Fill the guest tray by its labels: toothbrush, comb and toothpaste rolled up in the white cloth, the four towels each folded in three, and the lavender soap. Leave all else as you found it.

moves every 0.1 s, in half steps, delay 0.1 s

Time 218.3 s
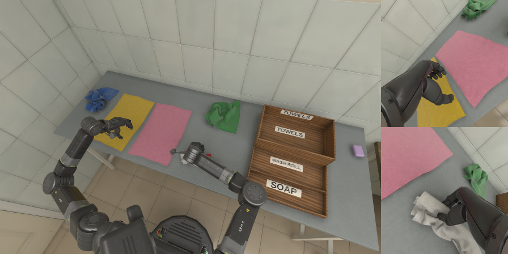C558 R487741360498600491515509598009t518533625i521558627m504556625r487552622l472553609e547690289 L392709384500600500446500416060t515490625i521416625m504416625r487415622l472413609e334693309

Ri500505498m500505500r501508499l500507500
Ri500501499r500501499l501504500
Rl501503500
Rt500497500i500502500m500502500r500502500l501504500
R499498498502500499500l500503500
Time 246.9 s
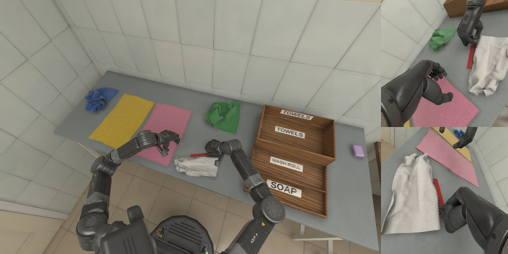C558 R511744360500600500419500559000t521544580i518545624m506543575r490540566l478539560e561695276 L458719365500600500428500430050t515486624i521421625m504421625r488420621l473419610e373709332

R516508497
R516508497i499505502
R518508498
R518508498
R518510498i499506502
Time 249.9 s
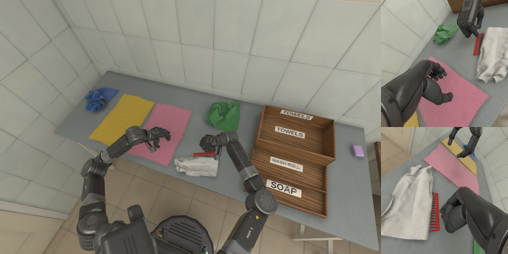C558 R501735363500600500408500539000t521544580i518546624m506543575r490540566l478539560e552691285 L444718370500600500428500430050t515486624i521421625m504421625r488420621l473419610e362707328

R441498499500490500500 L478494505
R443498499500488500500 L478494505
R442498497501488502500 L479494507
R445498498501490502500 L481494506
R466498498502494499500 L488496502
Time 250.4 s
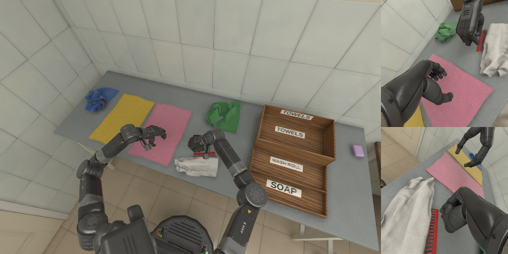C558 R486735363500600499404500530000t521544580i518548625m506543575r490540566l478539560e544692291 L438717373500600500428500430050t515486624i521421625m504421625r488420621l473419610e358706326

L497496499
hold
hold
hold
hold
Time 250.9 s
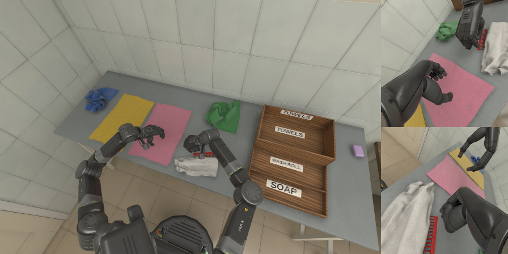C558 R483735363500600500404500528000t521544580i518548625m506543575r490540566l478539560e543692291 L437717373500600500428500430050t515486624i521421625m504421625r488420621l473419610e357706326

R499508498
R501516497
R501520497
R501520497e496504501
R501520497
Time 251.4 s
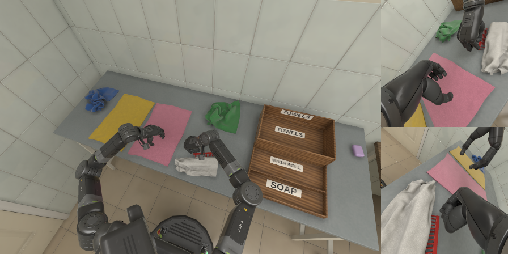C558 R483739363500600500404500528000t521544580i518548625m506543575r490540566l478539560e543694291 L437717373500600500428500430050t515486624i521421625m504421625r488420621l473419610e357706326

R501518497
R501520496
R501520497
R510512499
R518502498
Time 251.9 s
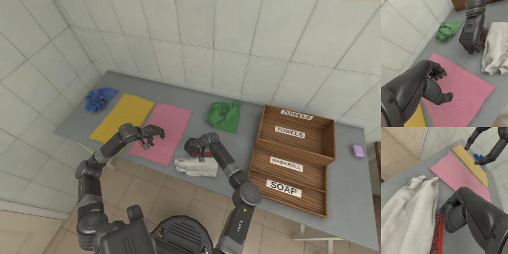C558 R483744363500600500404500528000t521544580i518547624m506543575r490540566l478539560e542696291 L437717373500600500428500430050t515486624i521421625m504421625r488420621l473419610e357705326

R525502499i499501500
R527504498
R527502498
R525502499
R522502497
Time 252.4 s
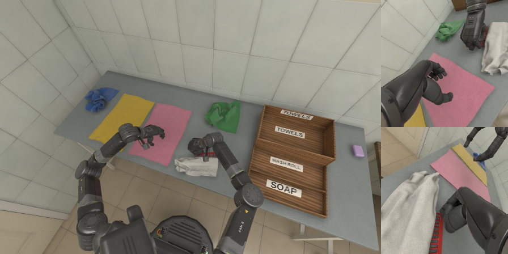C558 R489744364500600500404500528000t521544580i518546624m506543575r490540566l478539560e544696289 L437717373500600500428500430050t515486624i521421625m504421625r488420621l473419610e357705326

R524502497i499503501
R525502499
R527502498i499503501
R527502498i499503501
R527504498
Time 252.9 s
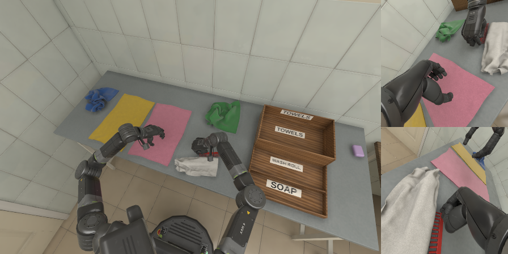C558 R494744364500600500404500528000t521544580i517549625m506543575r490540566l478539560e546696288 L437717373500600500428500430050t515486624i521421625m504421625r488420621l473419610e357705326

R525504499
R524504497i500499500
R526504496
R527504498i500497499
R527504498
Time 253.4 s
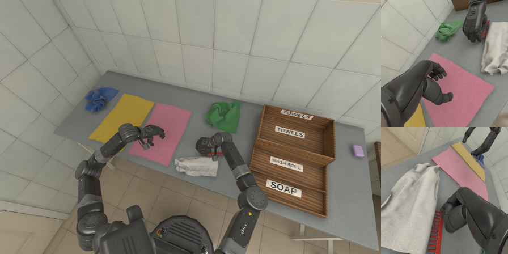C558 R500744364500600500404500528000t521544580i517550625m506543575r490540566l478539560e548696287 L437717373500600500428500430050t515486624i521421625m504421625r488420621l473419610e357705326

R524504497
R518504497i500498499
hold
Ri500497499
Ri500501500
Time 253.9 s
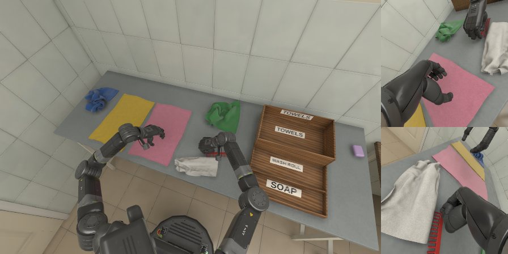C558 R503744364500600500404500528000t521544580i517548624m506543575r490540566l478539560e549696286 L437717373500600500428500430050t515486624i521421625m504421625r488420621l473419610e357705326

hold
Ri500499500
Ri499502501
hold
Ri500499500
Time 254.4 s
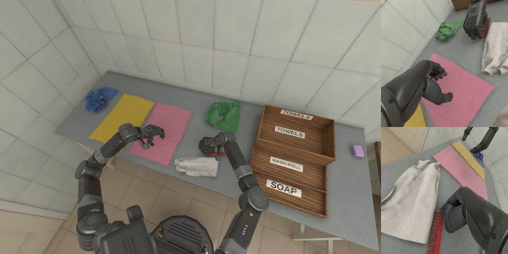C558 R503744364500600500404500528000t521544580i517547624m506543575r490540566l478539560e549696286 L437717373500600500428500430050t515486624i521421625m504421625r488420621l473419610e357705326

hold
hold
R513502496
R525502494e508494498
R532502494e511494495
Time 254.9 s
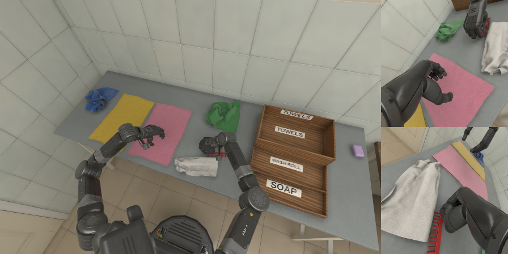C558 R505744364500600500404500528000t521544580i517547624m506543575r490540566l478539560e550696286 L437717373500600500428500430050t515486624i521421625m504421625r488420621l473419610e357705326

R532502494
R530502495i500501500
R530502497
R530502497i499500500
R532502494i499502501
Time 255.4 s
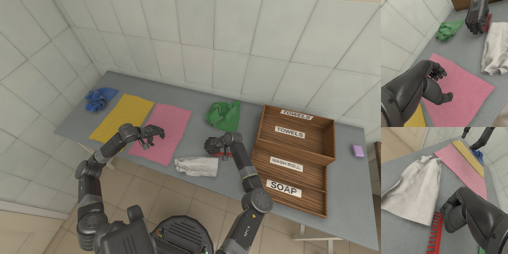C558 R512744364500600500404500528000t521544580i517548624m506543575r490540566l478539560e552695285 L437717373500600500428500430050t515486624i521421625m504421625r488420621l473419610e357705326

R532504494
R532504494i500499500
R532504494
R532504494
R530504495
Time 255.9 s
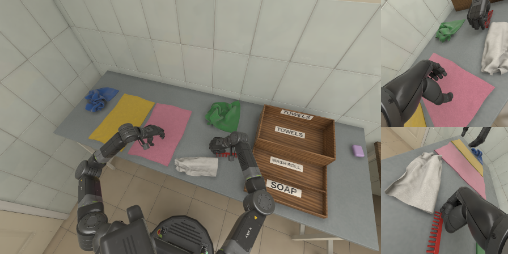C558 R519744363500600500404500528000t521544580i517548625m506543575r490540566l478539560e553695283 L437717373500600500428500430050t515486624i521421625m504421625r488420621l473419610e357705326

R532504494
R532504494i500499499
R532504494
R532504494i500498499
R530500495
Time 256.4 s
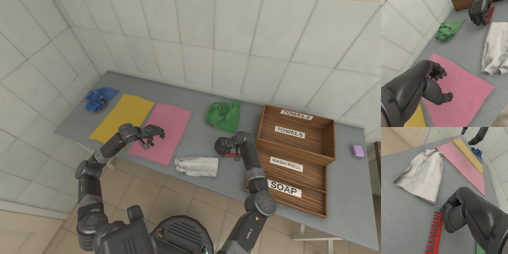C558 R526744363500600500404500528000t521544580i517547624m506543575r490540566l478539560e554695282 L437717373500600500428500430050t515486624i521421625m504421625r488420621l473419610e357705326

R518492497i500500501
R506482498
R497472499i500499500
R497470497i500501500e504480505
R497470497
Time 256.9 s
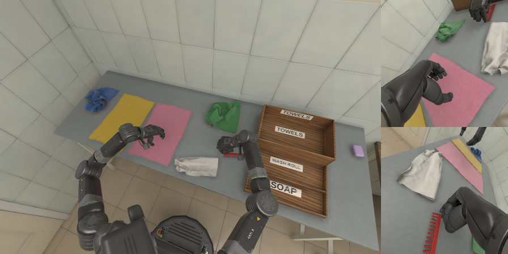C558 R528740363500600500404500528000t521544580i517547624m506543575r490540566l478539560e555692282 L437717373500600500428500430050t515486624i521421625m504421625r488420621l473419610e357705326

R495472497500502500500 L499498498
R493478492500512500500i500502501
R492482481500526500500i500502501
R492486475500532500500
R492484473501532502500i499501500
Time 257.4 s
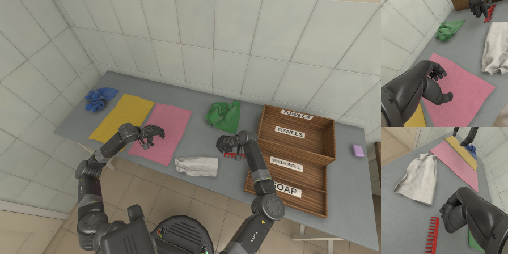C558 R527735360501600500409501542000t521544580i518547624m506543575r490540566l478539560e562691276 L437717373500600500428500430050t515486624i521421625m504421625r488420621l473419610e357705326

R490484474501534502500
R488484476500534500500
R488486476500532500500
R490484476501532502500i500499500e524484469
R490484476501532502500
